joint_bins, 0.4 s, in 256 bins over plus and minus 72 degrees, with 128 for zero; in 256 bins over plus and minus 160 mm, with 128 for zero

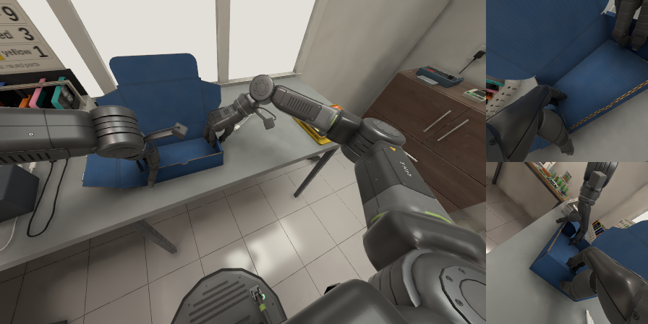R joints 89 48 -74 88 118 -61 -64, 566 -140 44, 14 21 -97, -2 98 21, 4, tips 15 36 124, 26 55 126, 7 56 125, -10 42 56, -22 42 51. L joints 125 22 -117 106 75 -66 88, 524 55 27, -17 4 -98, -99 -1 17, 95, tips -3 4 120, 21 -103 125, 4 -109 125, -10 -99 123, -28 -103 103. Torso joints 141. Base. Head -24 40. Camera 185 -36 446, 53 -31 -79, -40 -91 9

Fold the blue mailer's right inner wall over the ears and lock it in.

126 129 128 129 127 129 127 0 129 128 128 127 128 127 128 128 128 128 128 128 128 128 128 132 128 127 132 130 128 130 244 128 128 128 128 128 128 128 128 128 128 128 128 128 128 128 126 128 128 128 128 128
